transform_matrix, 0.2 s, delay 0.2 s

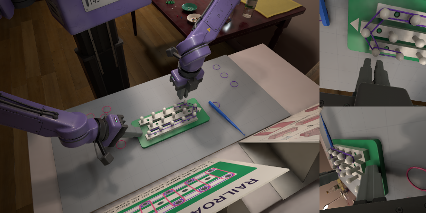R 444 -158 32, 20 76 -62, -15 -60 -78, 0. L 438 48 65, -13 3 -99, -25 -97 0, 9. Base. Camera 760 -313 612, -48 38 -79, 64 77 -1
right matrix: 0.968 -0.152 0.199 0.444 -0.250 -0.605 0.756 -0.158 0.005 -0.782 -0.623 0.032; gripper: 0.000
left matrix: 0.960 -0.248 -0.130 0.438 -0.246 -0.969 0.031 0.048 -0.133 0.002 -0.991 0.065; gripper: 0.009
base: 0.000 0.000 0.000

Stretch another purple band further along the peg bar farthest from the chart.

right matrix: 0.969 -0.158 0.192 0.443 -0.248 -0.616 0.748 -0.157 0.000 -0.772 -0.636 0.023
left matrix: 0.992 -0.007 -0.128 0.437 -0.007 -1.000 -0.002 0.093 -0.128 0.003 -0.992 0.097; gripper: 0.010
